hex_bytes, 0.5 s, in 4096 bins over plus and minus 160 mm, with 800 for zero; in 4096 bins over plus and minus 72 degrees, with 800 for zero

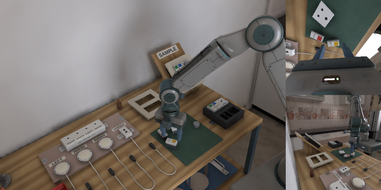R 40 820 786, 0 100 0, 88 0 -47, 57. Base. Camera 886, -6 61 79, 100 9 0

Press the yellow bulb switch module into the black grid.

7F97FF9357FF8017DF7C0800800800
